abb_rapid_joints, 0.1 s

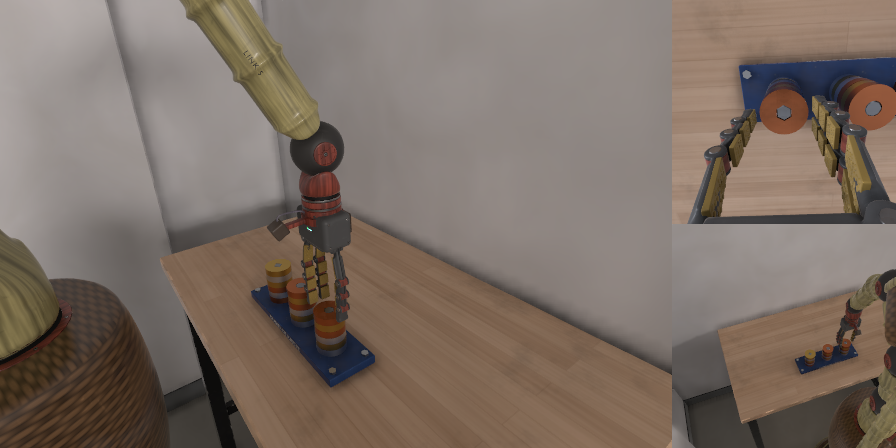R joints 32 10 38 102 0 30 -14, 441 -252 122, 0 0 -100, 31 95 0, 66. Torso joints 327. Base. Camera 3 -643 533, 70 58 -41, 62 -79 -6
MoveAbsJ [31.7,10.0,38.0,101.7,0.3,30.1,-13.8], vmax, fine, tool0;
g_MoveTo 65.8;
Set_torso [327.1];
Set_base [0.0,0.0,0.0];

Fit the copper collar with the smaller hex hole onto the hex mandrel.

MoveAbsJ [31.7,7.0,36.0,102.8,0.3,34.1,-13.8], vmax, fine, tool0;
g_MoveTo 89.7;
